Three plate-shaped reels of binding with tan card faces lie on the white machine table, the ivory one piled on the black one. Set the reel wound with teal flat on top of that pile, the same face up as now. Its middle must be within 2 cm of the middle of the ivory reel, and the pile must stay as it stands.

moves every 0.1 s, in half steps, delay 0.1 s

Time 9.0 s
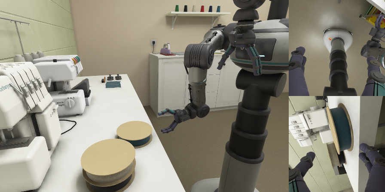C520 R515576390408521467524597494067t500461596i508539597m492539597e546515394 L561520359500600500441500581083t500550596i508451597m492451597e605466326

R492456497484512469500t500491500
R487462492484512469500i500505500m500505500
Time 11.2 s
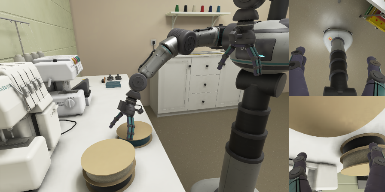C520 R478573367466587464573500432083t500450596i508549597m492549597e532503405 L561520359500600500441500581083t500550596i508451597m492451597e605466327

hold
R500500500
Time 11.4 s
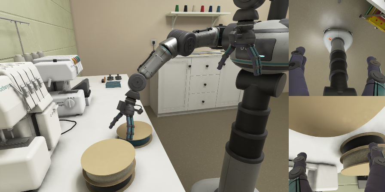C520 R478573367466587463573500432083t500450596i508549597m492549597e532504405 L561520359500600500441500581083t500550596i508451597m492451597e605466327

R500502500
R500514502
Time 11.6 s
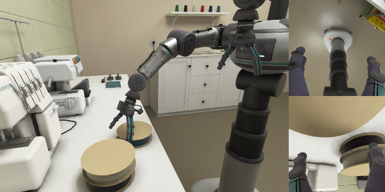C520 R478573367466587463573500432083t500450596i508549597m492549597e532504405 L561520359500600500441500581083t500550596i508451597m492451597e605466327

R502528502
R506536503
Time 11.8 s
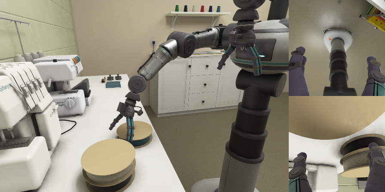C520 R478576367466587463573500432083t500450596i508549597m492549597e532507406 L561520359500600500441500581083t500550596i508451597m492451597e605466327

R509534507
R516522513
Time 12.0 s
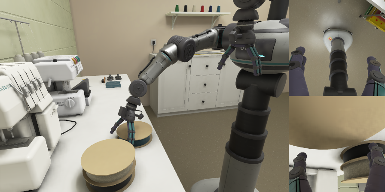C520 R479580368466587463573500432083t500450596i508549597m492549597e532510406 L561520359500600500441500581083t500550596i508451597m492451597e605466327

R526508514
R540500514
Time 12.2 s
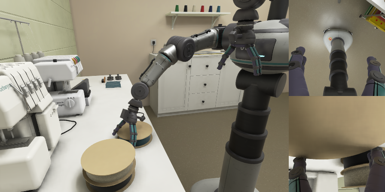C520 R481581370466587463573500432083t500450596i508549597m492549597e532507407 L561520359500600500441500581083t500550596i508451597m492451597e605466327

R551500513
R551500510
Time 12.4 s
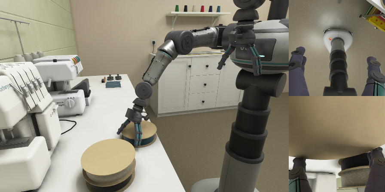C520 R486581371466587463573500432083t500449596i508549597m492549597e530501409 L561520359500600500441500581083t500550596i508451597m492451597e605466327

R540496506
R520482501502498502500
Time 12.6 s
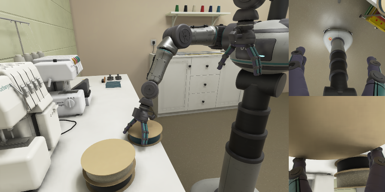C520 R490581372466587463573500432083t500449596i508549597m492549597e529500410 L561520359500600500441500581083t500550596i508451597m492451597e605466327

R504468499505498509500t500501500
R506458503508494515500
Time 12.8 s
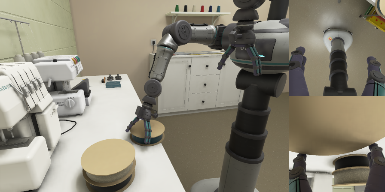C520 R491577372464586464574503433083t500450596i508549597m492549597e530495410 L561520359500600500441500581083t500550596i508451597m492451597e605466327

R513456510511492522500
R523468520514490528500
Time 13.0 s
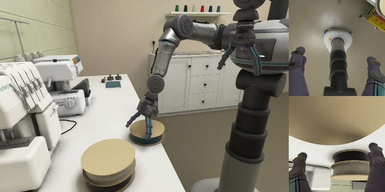C520 R493573373458584466575512435083t500450596i508549597m492549597e530490410 L561520359500600500441500581083t500550596i508451597m492451597e605466327

R537482526516488531500e510468497
R544488531516488531500e514476490
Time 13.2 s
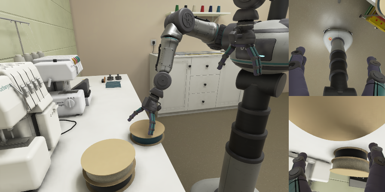C520 R496570375450581469576524440083t500450596i508549597m492549597e531486410 L561520359500600500441500581083t500550596i508451597m492451597e605466327

R544490533516488531500
R542492532515488533500
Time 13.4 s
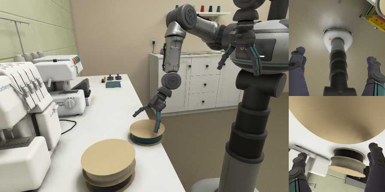C520 R500569378444578471576533444083t500450596i508549597m492549597e532485409 L561520359500600500441500581083t500550596i508451597m492451597e605466327

R542492530515488533500t500502500i500498500m500498500
R542492530516488531500t500506500i500495500m500495500
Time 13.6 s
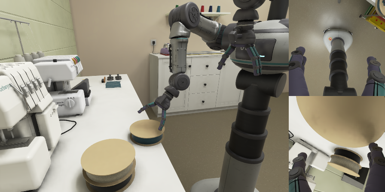C520 R506568382435571473573549451083t500451596i508549597m492549597e535484405 L561520359500600500441500581083t500550596i508451597m492451597e605466327

R542492532516488531500t500509500i500492500m500492500
R542494532515488533500t500510500i500490500m500490500e523520467
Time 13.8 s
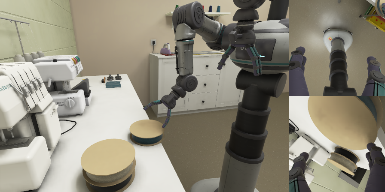C520 R509568385430566474570557456080t500454596i508546597m492546597e537484403 L561520359500600500441500581083t500550596i508451597m492451597e605466327

R540498530515488533500t500510500i500489500m500489500e523530465
R535510523516488531500t500508500i500489500m500489500e519550470
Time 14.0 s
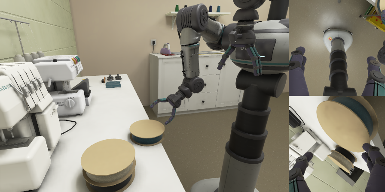C520 R513567388423559474564567463068t500461596i508540597m492540597e539486400 L561520359500600500441500581083t500550596i508451597m492451597e605466327

R528522516516488531500t500506500i500496500m500496500e507562481
R523532511515488533500t500505500i500496500m500496500e502576488
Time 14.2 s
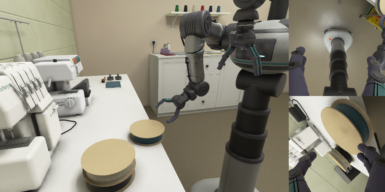C520 R517569391418551473557576470056t500465596i508533597m492533597e542491396 L562520359500600500441500581083t500550596i508451597m492451597e605466327

R519540509515488533500t500499501i500496500m500496500e503582494
R519542509515488533500t500515499i500484498m500484498e513586496
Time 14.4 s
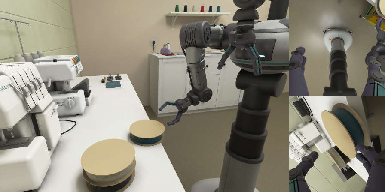C520 R519572392414542472549584477053t500468596i508532597m492532597e542499395 L561520359500600500441500581083t500550596i508451597m492451597e605466327

R519542509516488531500t500498500i500499500m500499500
R515540506516488531500t500499499
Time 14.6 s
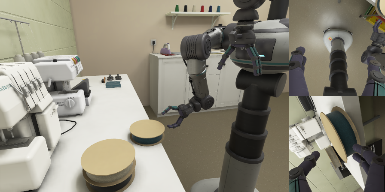C520 R521577393411533470539591484040t500473597i508524596m492524596e543508394 L561520359500600500441500581083t500550596i508451597m492451597e605466326

R508536503516490531500t500496499i500506500m500506500
R487526494514490530500t500499500i500503500m500503500
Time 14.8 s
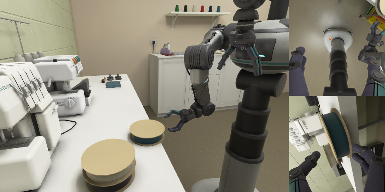C520 R522581393409525468529595492048t500469596i508528597m492528597e546516394 L561520359500600500441500581083t500550596i508451597m492451597e605466327

R468516487514488528500
R466508487511490522500
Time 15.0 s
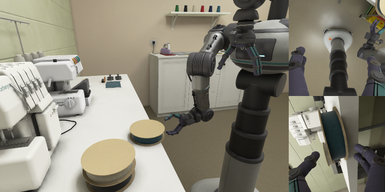C520 R520583392407516466518598498049t500469596i508529597m492529597e549522395 L561520359500600500441500581083t500550596i508451597m492451597e605466327

R475504490508494515500
R486502496
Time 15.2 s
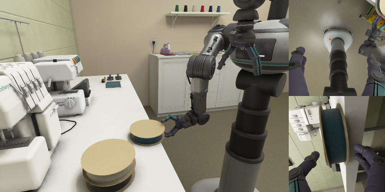C520 R516584391408510463509600503049t500469596i508530597m492530597e550526396 L561520359500600500441500581083t500550596i508451597m492451597e605466327

R496500499502500502500
hold
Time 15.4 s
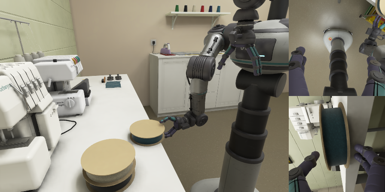C520 R515584390408509463508600503050t500469597i508530597m492530597e550526396 L561520359500600500441500581083t500550596i508451597m492451597e605466327

hold
R490500499t500501500i500498500m500498500
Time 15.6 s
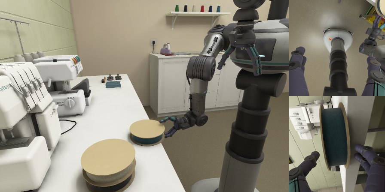C520 R515584390408509463508600503050t500469597i508530597m492530597e550526396 L561520359500600500441500581083t500550596i508451597m492451597e605466327

R484500498t500505500i500495500m500495500
R488498498
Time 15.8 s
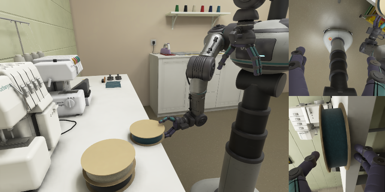C520 R514584390408509463508600503047t500470597i508528597m492528597e549526396 L561520359500600500441500581083t500550596i508451597m492451597e605466327

Ri500495500m500495500
R500500500t500504500i500495500m500495500
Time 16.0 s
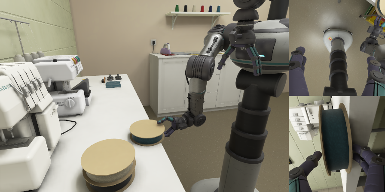C520 R513584390408509463508600503042t500473597i508526597m492526597e549526396 L561520359500600500441500581083t500550596i508451597m492451597e605466327

Rt500505500i500495500m500495500
Rt500505500i500495500m500495500
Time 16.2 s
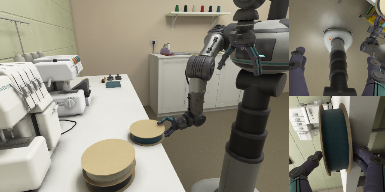C520 R513584390408509463508600503036t500476597i508523597m492523597e549526396 L561520359500600500441500581083t500550596i508451597m492451597e605466327

Rt500506500i500495500m500495500
Rt500504500i500499500m500499500
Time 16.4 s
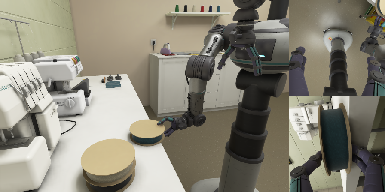C520 R513584390408509463508600503032t500478597i508521597m492521597e549526396 L561520359500600500441500581083t500550596i508451597m492451597e605466327

Rt500512497i500492498m500492498
Rt500521492i500483495m500483495
R500496500t500528486i500477491m500477491
R500482500
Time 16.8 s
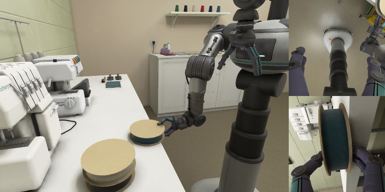C520 R513584390408509463508600503029t500480596i508521597m492521597e549526396 L561520359500600500441500581083t500550596i508451597m492451597e605466327

R500466500500498500500i500476491m500476491
R500444500500496500500
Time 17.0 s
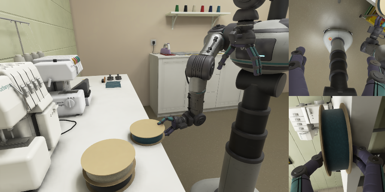C520 R513582390408509463509600503029t500480596i508520597m492520597e549522395 L561520359500600500441500581083t500550596i508451597m492451597e605466327

R498428498500492502500e488436484
R496418497500488502500
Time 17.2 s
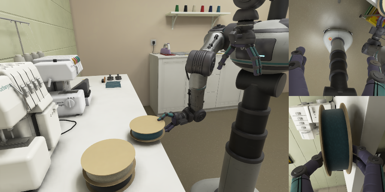C520 R513575390408509461509600504029t500480596i508520597m492520597e548516393 L561520359500600500441500581083t500550596i508451597m492451597e605466327

R496418497498488502500
R498434498498490500500
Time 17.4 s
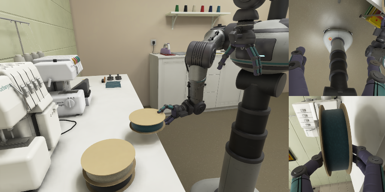C520 R513566390410509456508600504029t500480596i508520597m492520597e547508391 L561520359500600500441500581083t500550596i508451597m492451597e605466327

R498454500500492500500e494460501
R498476500e491478505
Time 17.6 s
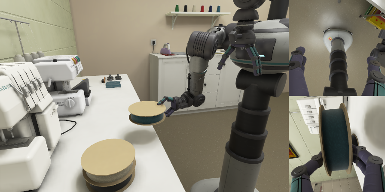C520 R513561389412509454508600504029t500480596i508520597m492520597e548505391 L561520359500600500441500581083t500550596i508451597m492451597e605466327

R500492500
hold
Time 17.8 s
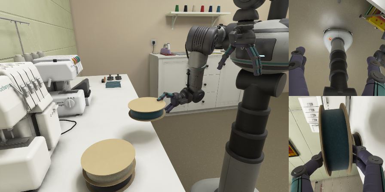C520 R512558389413509452508600504029t500480596i508520597m492520597e546502391 L561520359500600500441500581083t500550596i508451597m492451597e605466327

hold
R491500491500496502500
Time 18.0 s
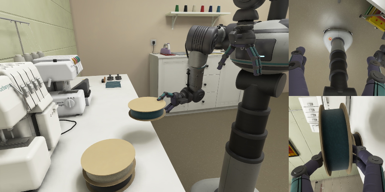C520 R512558389413509452508600504029t500480596i508520597m492520597e546502391 L561520359500600500441500581083t500550596i508451597m492451597e605466327

R483500477500492502500
R473500462500486500500e493494503
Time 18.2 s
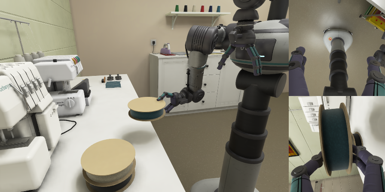C520 R512558388413508451507600504029t500480596i508520597m492520597e547502391 L561520359500600500441500581083t500550596i508451597m492451597e605466327

R463500450500480500500e482492512
R450500438498476502500e480496513
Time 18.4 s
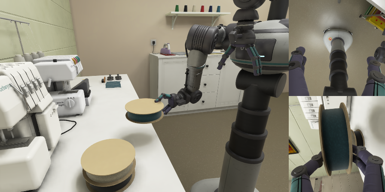C520 R508558383417509446507600505029t500480596i508520597m492520597e545501392 L561520359500600500441500581083t500550596i508451597m492451597e605466327

R446500429498474502500
R444500425500472500500
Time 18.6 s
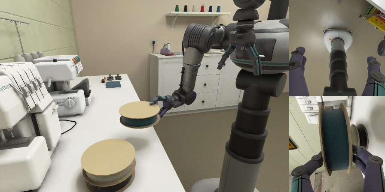C520 R502558375422507438506600504029t500480596i508520597m492520597e544501393 L561520359500600500441500581083t500550596i508451597m492451597e605466327

R444500427500472500500
R449500434500474502500
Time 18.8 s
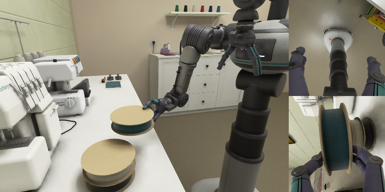C520 R496558367429508430506600505029t500480596i508520597m492520597e543503394 L561520359500600500441500581083t500550596i508451597m492451597e605466327

R458500443500478502500
R470498457500484500500
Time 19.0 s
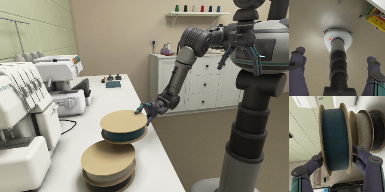C520 R492559361434507425505600505029t500480596i508520597m492520597e542504395 L561520359500600500441500581083t500550596i508451597m492451597e605466327

R480498473500488500500
R490500486
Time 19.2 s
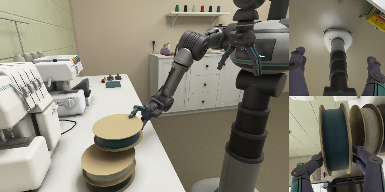C520 R489559356439507421504600506029t500480596i508520597m492520597e541507396 L561520359500600500441500581083t500550596i508451597m492451597e605466327

hold
R500498500
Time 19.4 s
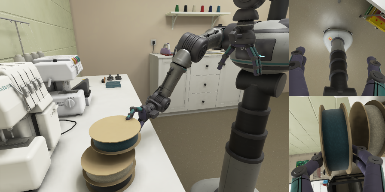C520 R487559355442507419504600506029t500480596i508520597m492520597e540508397 L561520359500600500441500581083t500550596i508451597m492451597e605466327

hold
hold
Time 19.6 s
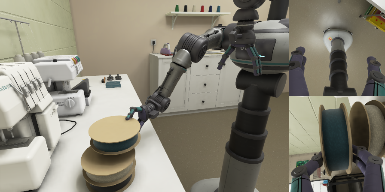C520 R487559355442507419504600506029t500480596i508520597m492520597e540508397 L561520359500600500441500581083t500550596i508451597m492451597e605466327

hold
R500514500
R500530500
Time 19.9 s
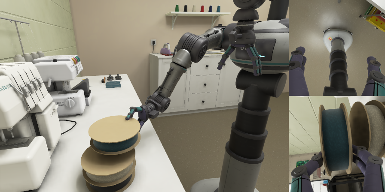C520 R487559354442507419504600506029t500480596i508520597m492520597e540508397 L561520359500600500441500581083t500550596i508451597m492451597e605466327

R500536500
R500532500t500521491i500482494m500482494
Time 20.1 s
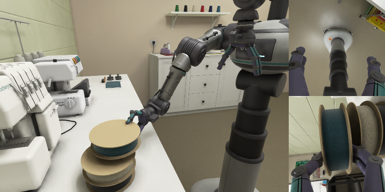C520 R487563354442507419504600506029t500480596i508520597m492520597e540511398 L561520359500600500441500581083t500550596i508451597m492451597e605466327

R500522500t500508498i500494499m500494499
R500512500t500499500i500501500m500501500
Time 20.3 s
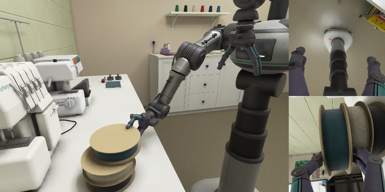C520 R487566354442507419504600506029t500480596i508520597m492520597e540515399 L561520359500600500441500581083t500550596i508451597m492451597e605466327

hold
R500500500498500500500i500501500m500501500
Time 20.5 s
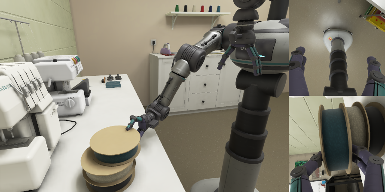C520 R487567354442507419504600506032t500478596i508522597m492522597e540517399 L561520359500600500441500581083t500550596i508451597m492451597e605466327

Rt500500499m500501500
R502500502t500498500i500503500m500503500
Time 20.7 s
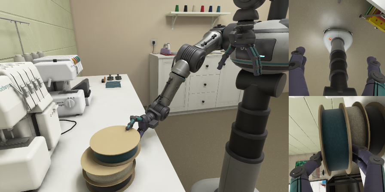C520 R487567354442507419504600505033t500478596i508522597m492522597e540517400 L561520359500600500441500581083t500550596i508451597m492451597e605466327

R508500511t500493500i500506500m500506500
R517498523t500492500
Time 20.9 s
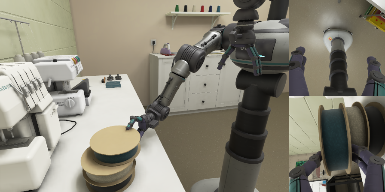C520 R487567355442507419504600505036t500476596i508523597m492524597e540518400 L561520359500600500441500581083t500550596i508451597m492451597e605466327

R522492528t500495500
R520486527
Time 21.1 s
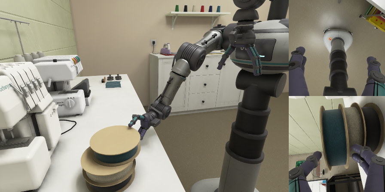C520 R490567358442507419504600505046t500471596i508527597m492528597e540515398 L561520359500600500441500581083t500550596i508451597m492451597e605466327

R510476514e497466495
R500468500502500500500t500501500
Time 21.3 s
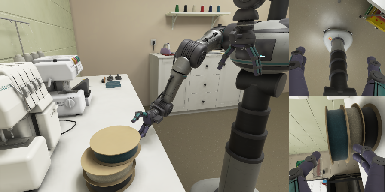C520 R491564360442507419504600505046t500470596i508528597m492528597e540511398 L561520359500600500441500581083t500550596i508451597m492451597e605466327

R492476489
R487488480
